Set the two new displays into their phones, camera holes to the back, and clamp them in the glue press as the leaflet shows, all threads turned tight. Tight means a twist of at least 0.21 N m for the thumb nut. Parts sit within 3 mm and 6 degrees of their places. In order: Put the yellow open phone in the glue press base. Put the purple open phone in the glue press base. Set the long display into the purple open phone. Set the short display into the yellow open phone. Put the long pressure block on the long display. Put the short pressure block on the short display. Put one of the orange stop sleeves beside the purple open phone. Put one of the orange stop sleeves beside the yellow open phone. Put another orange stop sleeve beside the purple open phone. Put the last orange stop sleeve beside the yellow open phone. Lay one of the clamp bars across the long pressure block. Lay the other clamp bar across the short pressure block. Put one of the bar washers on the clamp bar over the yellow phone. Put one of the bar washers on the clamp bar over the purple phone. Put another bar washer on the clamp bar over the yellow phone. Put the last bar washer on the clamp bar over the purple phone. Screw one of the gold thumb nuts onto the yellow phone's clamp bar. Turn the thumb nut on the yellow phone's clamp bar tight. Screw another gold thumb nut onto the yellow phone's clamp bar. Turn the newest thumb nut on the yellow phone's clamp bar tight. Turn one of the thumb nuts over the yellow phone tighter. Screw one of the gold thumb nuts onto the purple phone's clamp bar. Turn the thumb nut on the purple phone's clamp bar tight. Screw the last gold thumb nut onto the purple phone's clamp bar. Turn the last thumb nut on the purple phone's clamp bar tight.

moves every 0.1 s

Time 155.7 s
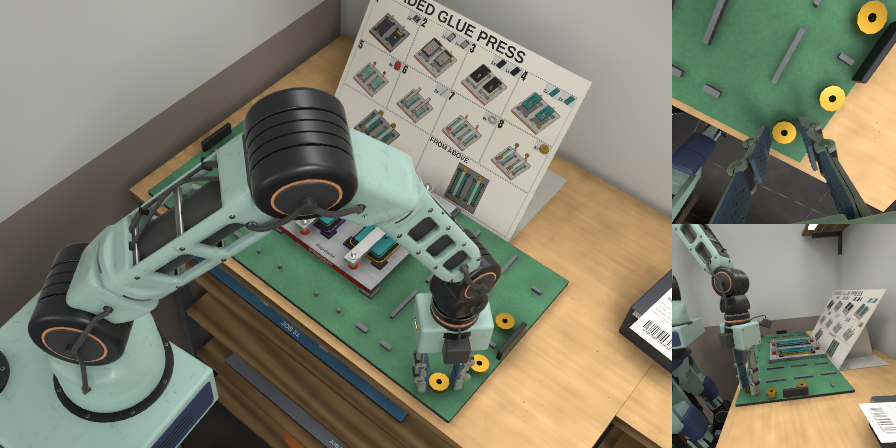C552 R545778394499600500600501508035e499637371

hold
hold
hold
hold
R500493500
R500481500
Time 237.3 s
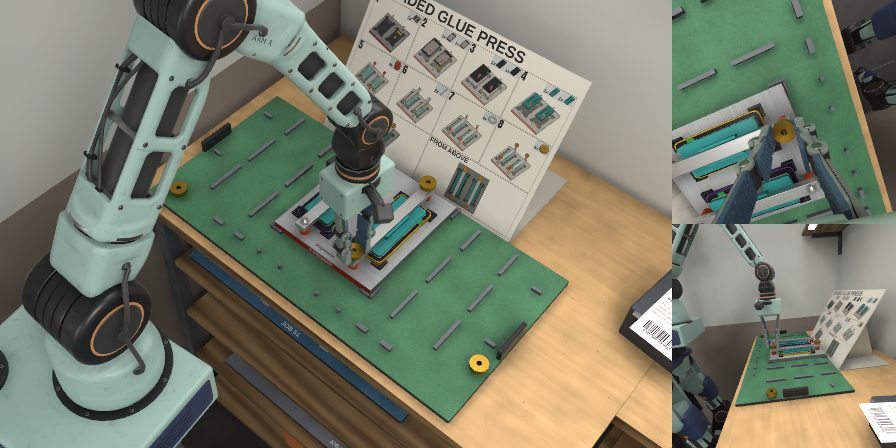C552 R514767445500600499422499437027e473628413

R500500500500518500500
R500500500500517500500e499500501
R500500500500510500500
hold
R500500500500501500500
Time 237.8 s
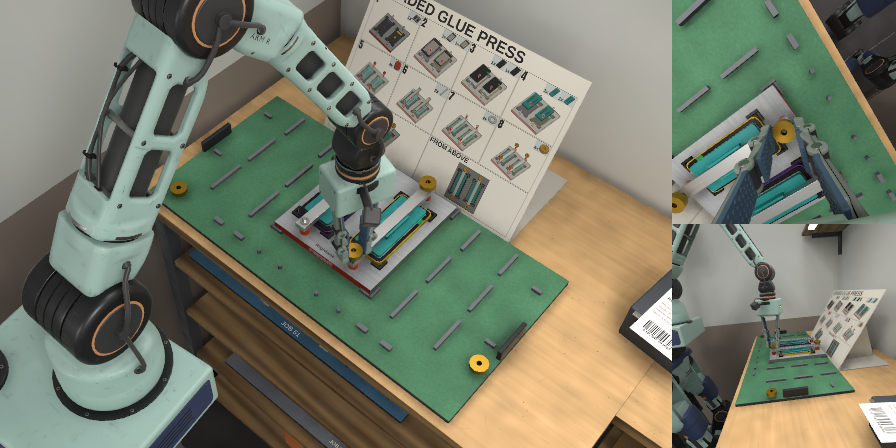C552 R514767445499600500412499453027e472628414

hold
R500500500500501500500
R500500500500506500500
R500500500500511500500
R500500500500513500500
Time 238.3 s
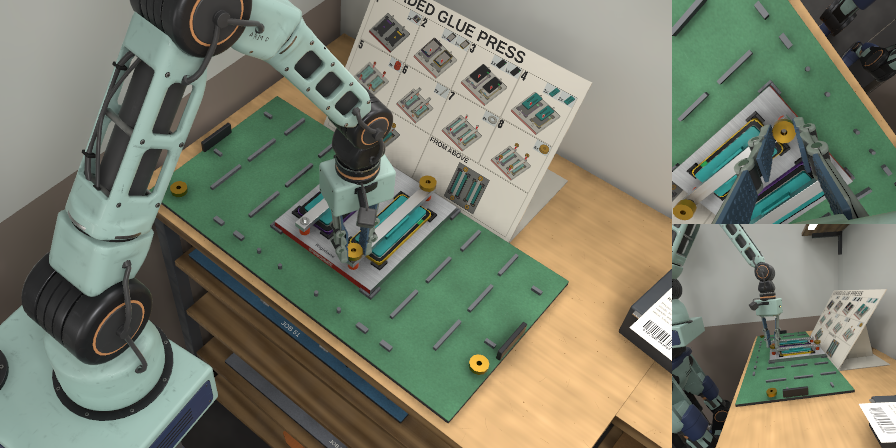C552 R514767445499600500407499462027e471628414

R500500500500512500500
R500500500500508500500
hold
hold
R500500500500506500500
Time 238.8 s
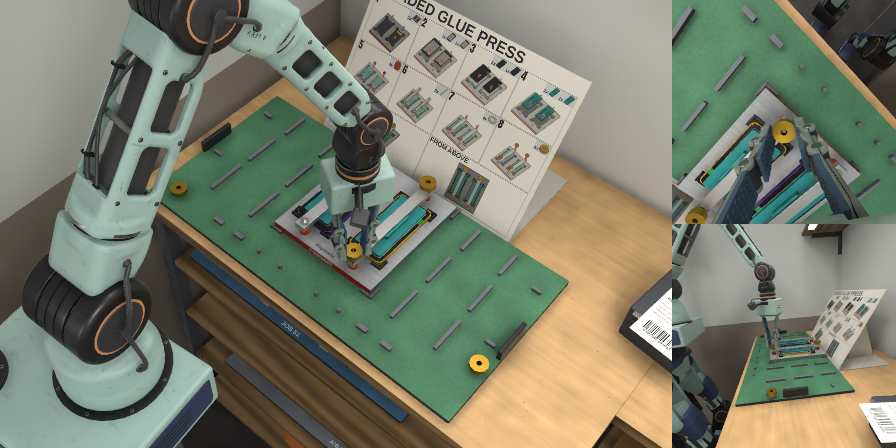C552 R514767445499600500404499472027e471628415

R500500500500510500500
R500500500500507500500
R500500500500503500500
hold
hold
R500500500500501500512
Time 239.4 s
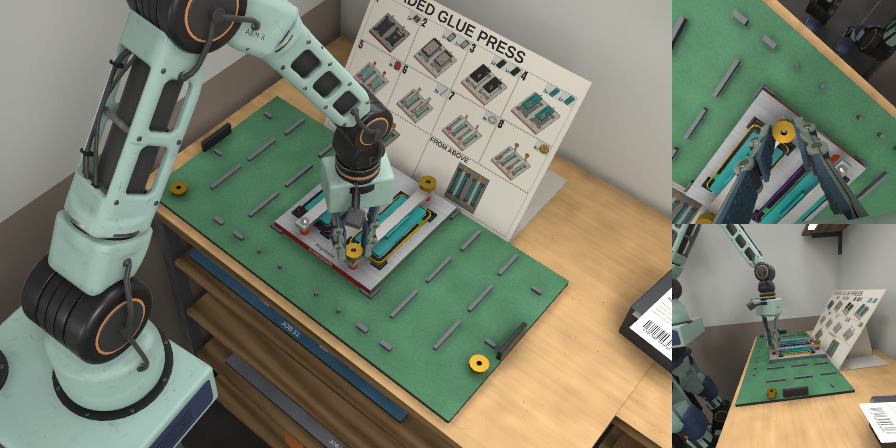C552 R514767445499600500402499479027e470628416

hold
hold
hold
R500495500
R500486499
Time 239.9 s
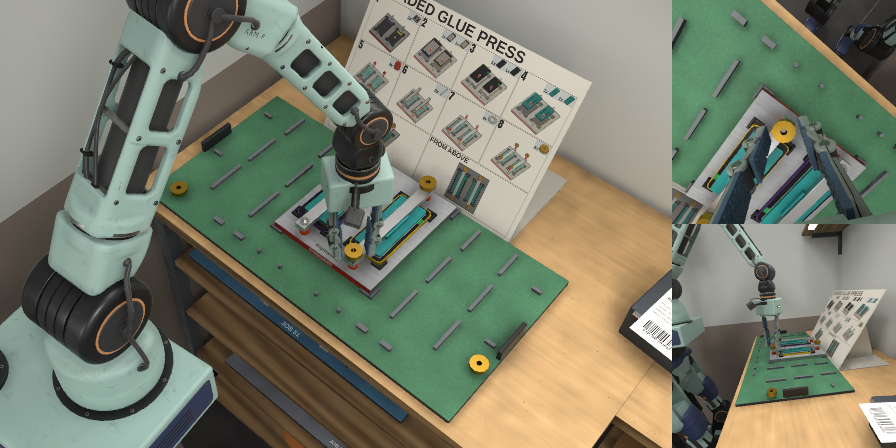C552 R514767445499600500402499480039e470628415

R502482502500498500500
R506485507500495500500
R515492517500489500500
R524497528500482500500
R532500537499475500500
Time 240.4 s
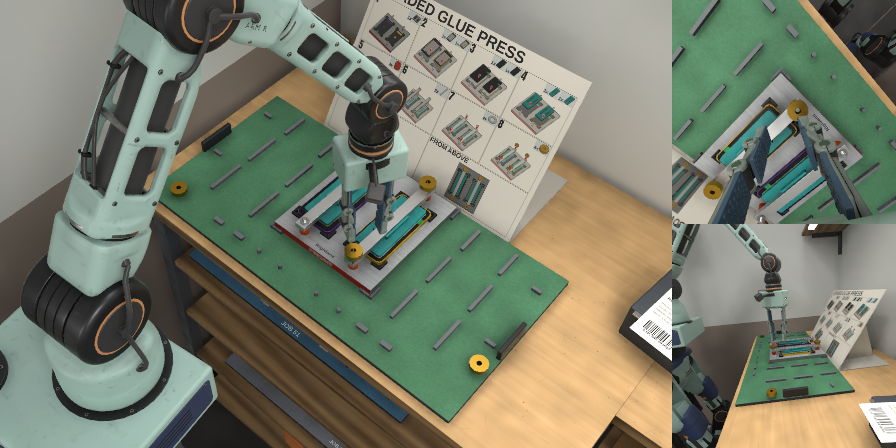C552 R520760452500600500407499464039e471628416

R538500544500470500500
R541500547501469500500
R540500546501469500500
R535501540501473499500
R527502531501479499500
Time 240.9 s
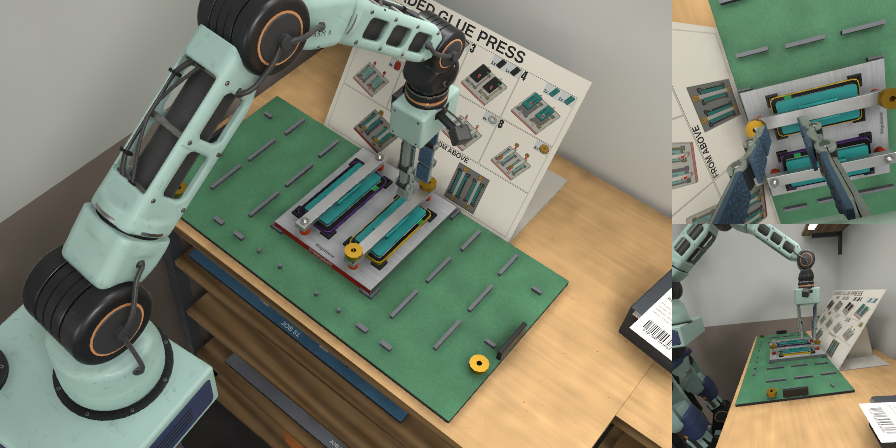C552 R541760476499600499440498420039e486645426

R518506521501486499500
R510514510501493499500
R503517504
R501513501
R500508500501500500500
